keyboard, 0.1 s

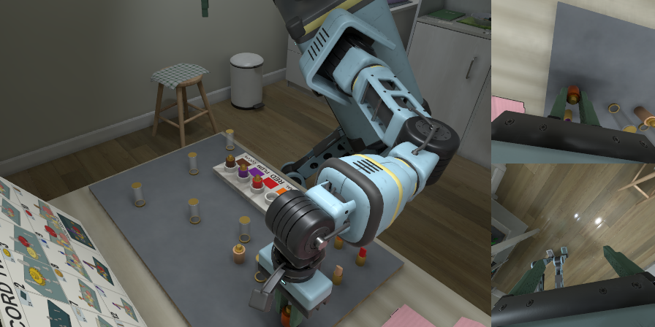R -145 369 1461, 0 100 0, -6 0 100, 110. L 74 574 369, 1 100 1, -62 -1 78, 22. Base. Camera 614, 0 59 81, 100 0 0

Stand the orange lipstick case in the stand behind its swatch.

L> r13 w4 x22
